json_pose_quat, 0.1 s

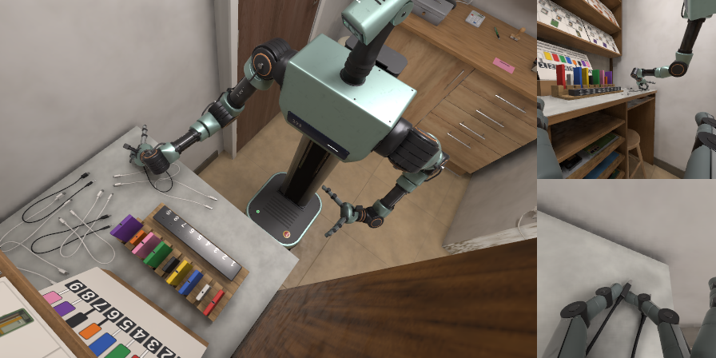R 462 -591 880, -3 -81 -58, -91 -22 36, 50, tips 0 -14 146, 12 103 128, -12 3 144. L 164 170 903, 56 -80 20, -81 -58 -5, 126, tips 0 96 132, 12 -103 128, -12 -103 128. Base. Camera 633 105 1848, -40 -18 -90, -61 78 12
{"right": {"position": [0.462, -0.591, 0.880], "rotation": [0.392, 0.747, -0.484, 0.232], "gripper": 0.050, "thumb": [0.000, -0.014, 0.146], "index": [0.012, 0.103, 0.128], "middle": [-0.012, 0.003, 0.144]}, "left": {"position": [0.164, 0.170, 0.903], "rotation": [0.342, 0.553, -0.306, 0.695], "gripper": 0.126, "thumb": [0.000, 0.096, 0.132], "index": [0.012, -0.103, 0.128], "middle": [-0.012, -0.103, 0.128]}, "base": [0.000, 0.000, 0.000]}

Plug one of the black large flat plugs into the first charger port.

{"right": {"position": [0.462, -0.592, 0.878], "rotation": [0.392, 0.747, -0.484, 0.231], "gripper": 0.034, "thumb": [0.000, -0.003, 0.140], "middle": [-0.012, -0.012, 0.135]}, "left": {"position": [0.165, 0.169, 0.903]}}
